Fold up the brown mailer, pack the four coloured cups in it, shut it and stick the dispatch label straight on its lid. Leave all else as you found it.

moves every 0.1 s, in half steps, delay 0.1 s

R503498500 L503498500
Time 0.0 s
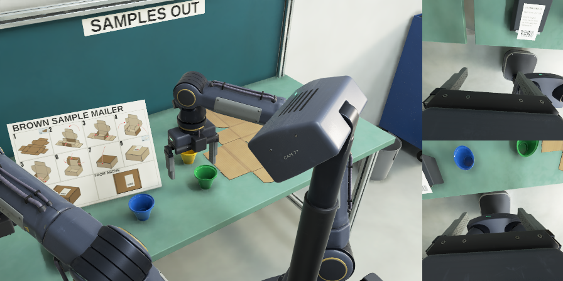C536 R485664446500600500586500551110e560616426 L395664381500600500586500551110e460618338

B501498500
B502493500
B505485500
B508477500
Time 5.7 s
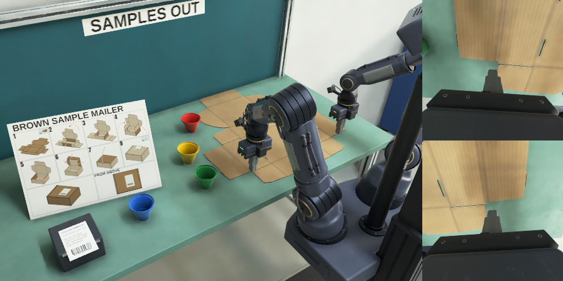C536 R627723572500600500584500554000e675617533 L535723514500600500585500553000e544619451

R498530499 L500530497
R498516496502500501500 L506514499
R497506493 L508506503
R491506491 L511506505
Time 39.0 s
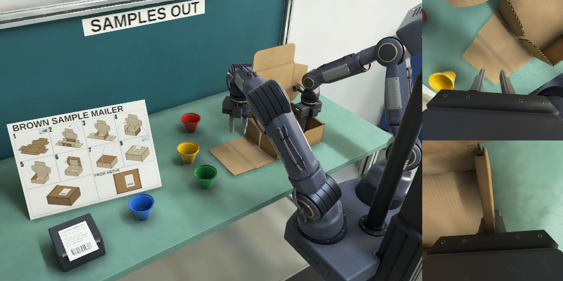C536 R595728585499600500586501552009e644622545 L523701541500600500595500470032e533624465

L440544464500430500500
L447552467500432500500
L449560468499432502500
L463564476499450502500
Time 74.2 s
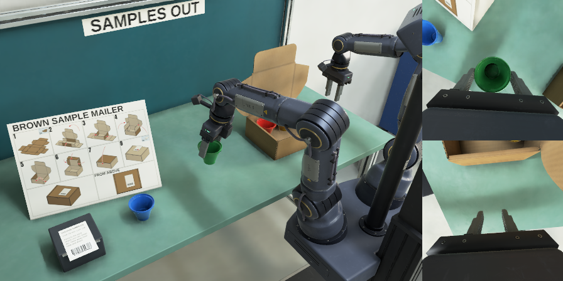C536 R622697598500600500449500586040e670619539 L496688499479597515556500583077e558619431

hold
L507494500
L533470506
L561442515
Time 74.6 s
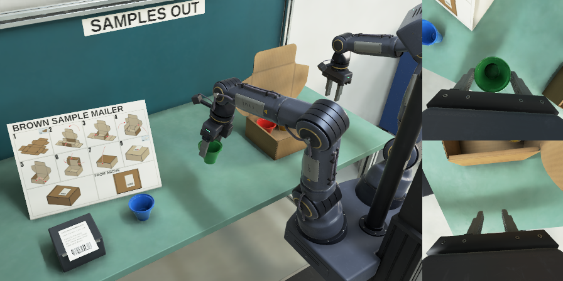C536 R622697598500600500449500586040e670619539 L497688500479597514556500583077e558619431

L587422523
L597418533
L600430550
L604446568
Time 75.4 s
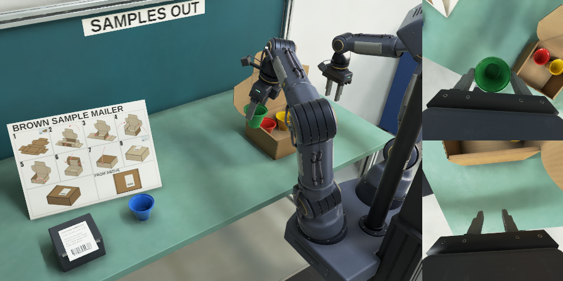C536 R622697598500600500449500586040e670619539 L536667523479597514556500583077e554619435

L596530589
L580548590
L570566598
L559574595
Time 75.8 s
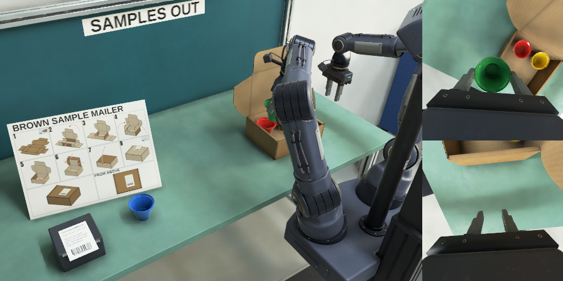C536 R622697598500600500449500586040e670619539 L555674542479597514556501583077e547618455

L548584584
L537592569e493522594
L521600540
L508604516
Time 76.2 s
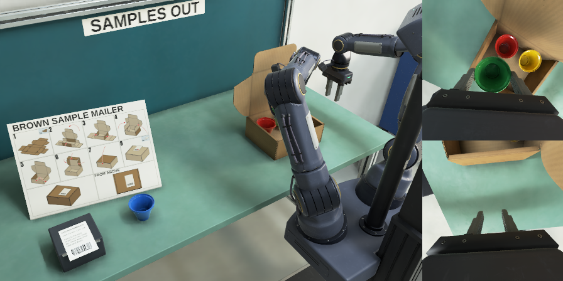C536 R622697598500600500449500586040e670619539 L564692559479597514556500583077e545621478

L500596500
L498582496
L498564496
L500548497500500500514
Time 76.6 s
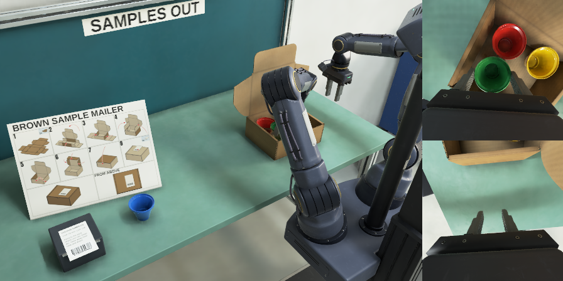C536 R622697598500600500449500586040e670619539 L565711559479597514556500583077e544624486

L498526499502500501511
hold
hold
hold
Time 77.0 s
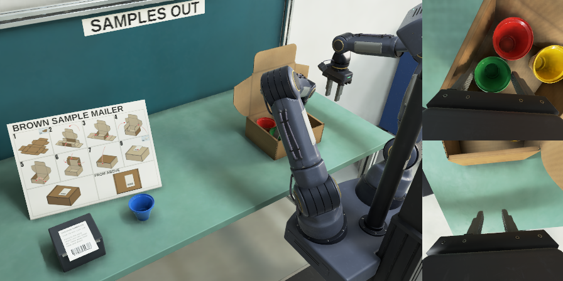C536 R622697598500600500449500586040e670619539 L564716559478597515556500583083e544625488

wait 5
L500500497
hold
hold
L498498499
hold
L500494497
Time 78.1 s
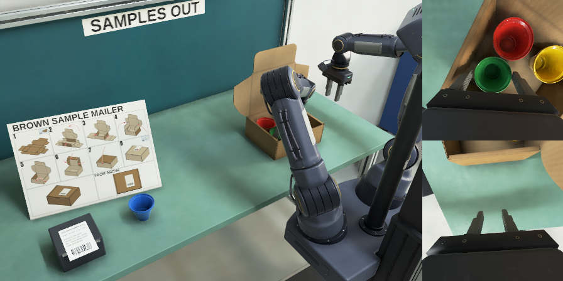C536 R622697598500600500449500586040e670619539 L564716559478597515556500583088e544625488

L504470495
L506438492
L505410486
L495398476500504500520e497484446
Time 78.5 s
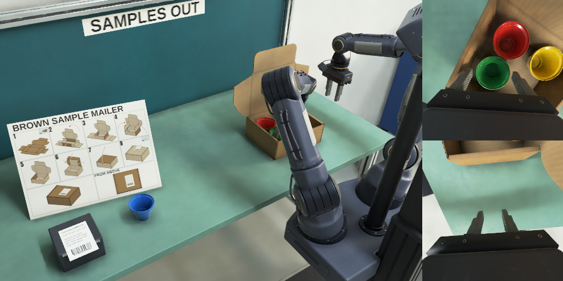C536 R622697598500600500449500586040e670619539 L565710559478597515556500583088e544624485

L460424453500510500500
L423462429500516500500
L402488417498520499500
L401496416498520499500
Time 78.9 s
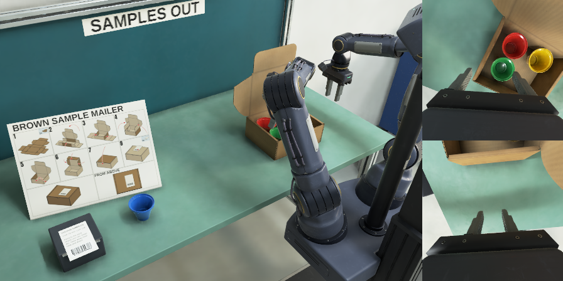C536 R622697598500600500449500586040e670619539 L557695550480596517561499579097e543620468

L398498416499520502500
L401498416499520502500
L401500416499520502500
L399500414500522500500
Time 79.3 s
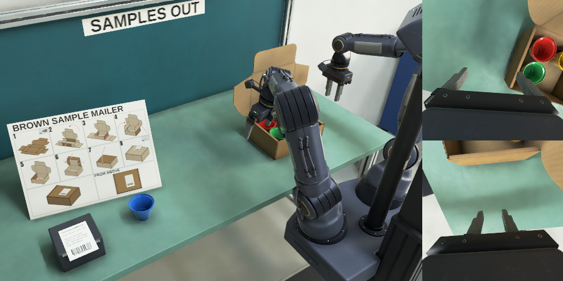C536 R622697598500600500449500586040e670619539 L536694533482597519572500569108e548618446

L398500416500522500500
L400498417499522502500
L400498417499522502500
L401498416499522502500
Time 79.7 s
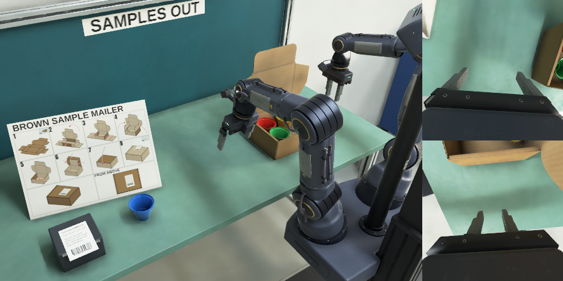C536 R622697598500600500449500586040e670619539 L514695516486597522582499557108e557618435

L401498416499520502500
L399500414499520502500
L398500416499522502500
L400500417499522502500
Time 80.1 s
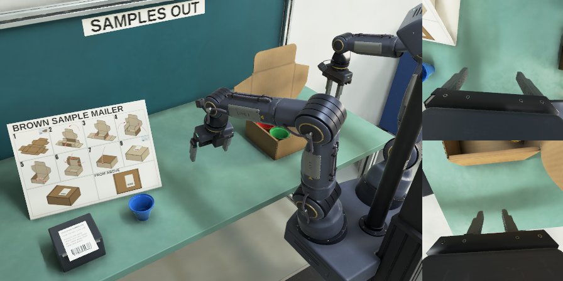C536 R622697598500600500449500586040e670619539 L493695499489597524590499544108e557618436

L401498418500520500500
L401498416500520500500
L401498416499522502500
L401500416500522503500
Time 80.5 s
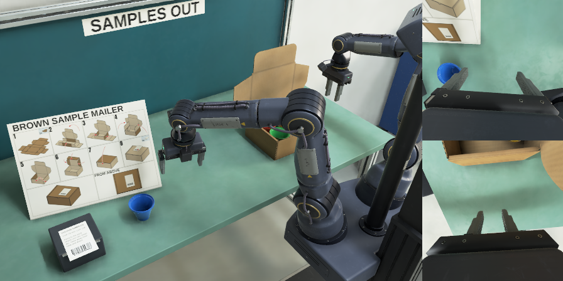C536 R622697598500600500449500586040e670619539 L474694484493597525595499532108e548619444

L400500417500522503500
L404504421499520502500
L425518443499516502500
L450532466499510502500
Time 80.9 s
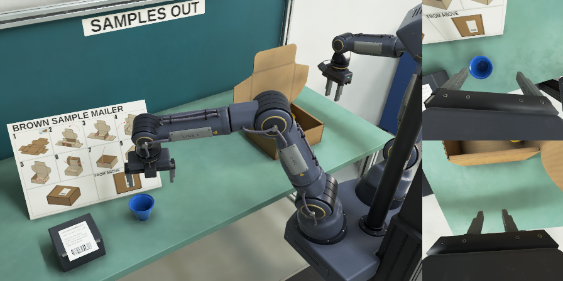C536 R622697598500600500449500586040e670619539 L451695465497597526599499515108e531626451

L477524488
L495508496
L503498500502500501500
hold
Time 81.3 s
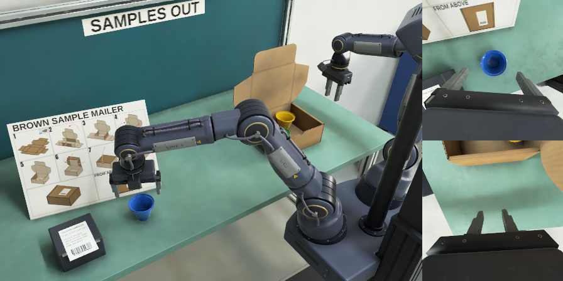C536 R622696598500600500449500586040e670619539 L444700461498597525599500511108e523631452

hold
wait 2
L503496500
L504496501
hold
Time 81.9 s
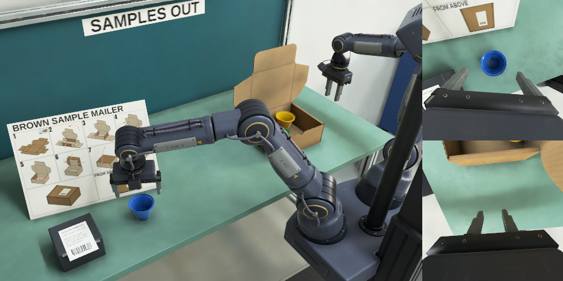C536 R622696598500600500449500586040e670619539 L444700461497597526599500511108e523631452

hold
hold
L504518505
L505542511500500500491
